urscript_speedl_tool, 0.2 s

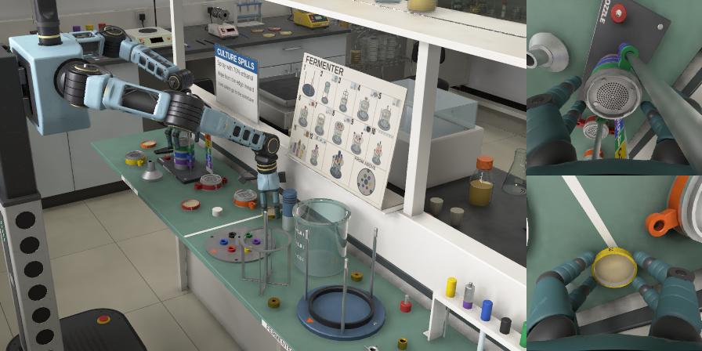R 21 907 1784, 9 100 0, -2 0 100, 45, tips 18 -30 131, 19 31 131, -19 31 131, -19 -31 131. L -283 815 2141, 0 100 0, 62 0 78, 77, tips 19 46 131, 19 -48 131, -19 -47 131, -19 45 131. Base. Camera 925, 0 41 91, 100 0 0

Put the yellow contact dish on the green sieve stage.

speedl(in_tool([0.000, 0.000, 0.000, 0.00, 0.00, 0.00]), a=5) # right
rq_move(189) # right
set_thumb([0.000, -0.002, 0.000]) # right
set_index([0.000, -0.002, 0.000]) # right
set_middle([0.000, 0.001, 0.001]) # right
set_ring([0.000, 0.001, 0.000]) # right
speedl(in_tool([0.001, 0.000, -0.160, 0.00, 0.00, 0.00]), a=5) # left
rq_move(76) # left
set_thumb([0.000, -0.005, -0.002]) # left
set_index([0.000, 0.017, 0.001]) # left
set_middle([0.000, 0.012, 0.001]) # left
set_ring([0.000, -0.013, 0.001]) # left
set_base([0.000, 0.000, 0.00])
